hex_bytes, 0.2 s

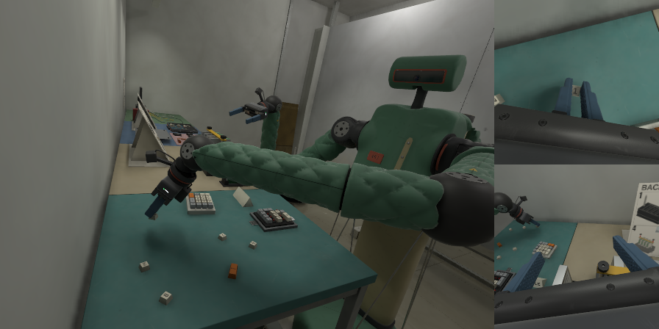R -19 95 1053, -73 35 -59, -66 -12 74, 110. L -205 328 559, -52 85 4, 8 0 100, 14. Base. Camera 391, 4 28 96, 99 -15 0

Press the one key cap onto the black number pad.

80080080080080080000060190863D87C7FB740E70800800800
